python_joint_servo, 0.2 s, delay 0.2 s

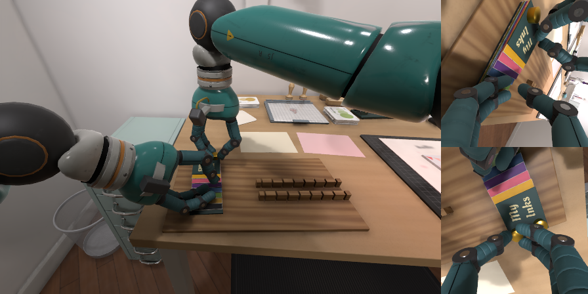R joints 69 10 -40 65 -138 100 159, 522 2 44, 0 0 -100, 34 94 0, 6, tips 0 -12 145, 12 10 145, -12 13 147. L joints 26 32 -34 115 -137 55 -5, 425 16 43, 39 -66 -64, 42 -50 76, 8, tips 0 13 145, 12 -12 147, -12 -12 147. Torso joints 462. Base. Head -1 35. Camera 195 -2 286, 82 -1 -57, -2 -100 0
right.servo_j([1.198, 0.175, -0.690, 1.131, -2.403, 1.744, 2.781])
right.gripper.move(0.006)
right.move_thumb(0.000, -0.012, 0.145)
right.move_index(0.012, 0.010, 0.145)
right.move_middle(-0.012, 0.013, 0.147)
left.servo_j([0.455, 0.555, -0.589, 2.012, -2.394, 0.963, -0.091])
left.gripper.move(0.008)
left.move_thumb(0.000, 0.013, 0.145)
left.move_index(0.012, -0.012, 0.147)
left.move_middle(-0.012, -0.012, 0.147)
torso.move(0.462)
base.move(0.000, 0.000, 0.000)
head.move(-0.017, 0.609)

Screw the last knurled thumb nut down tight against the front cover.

right.servo_j([1.239, 0.211, -0.767, 1.123, -2.315, 1.708, 2.382])
right.gripper.move(0.012)
right.move_thumb(0.000, -0.015, 0.145)
right.move_index(0.012, 0.013, 0.146)
right.move_middle(-0.012, 0.017, 0.147)
left.servo_j([0.453, 0.554, -0.590, 2.007, -2.392, 0.958, -0.094])
left.gripper.move(0.011)
left.move_index(0.012, -0.018, 0.148)
left.move_middle(-0.012, -0.013, 0.146)
